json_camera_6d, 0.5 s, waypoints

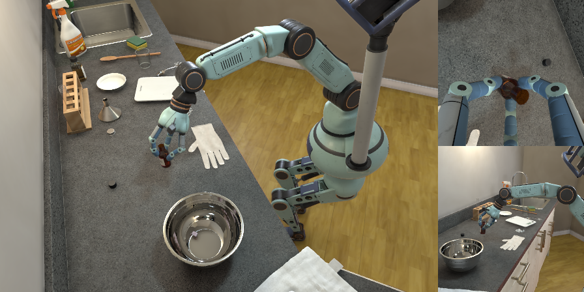R -173 21 971, -36 87 34, -82 -47 33, 28, tips 0 -24 146, 18 10 146, -19 10 146. Camera 838, -1 -68 -73
{"arm": {"position": [-0.173, 0.021, 0.971], "rotation": [-0.450, 0.155, -0.879, -0.816, -0.472, 0.334], "gripper": 0.028, "thumb": [0.000, -0.024, 0.146], "index": [0.018, 0.010, 0.146], "middle": [-0.019, 0.010, 0.146]}}

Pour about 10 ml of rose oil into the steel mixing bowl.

{"arm": {"position": [-0.118, 0.048, 0.864], "rotation": [-0.522, -0.017, -0.853, -0.827, -0.236, 0.510], "gripper": 0.014, "thumb": [0.000, -0.012, 0.141], "index": [0.004, 0.002, 0.138], "middle": [-0.004, 0.002, 0.138]}}
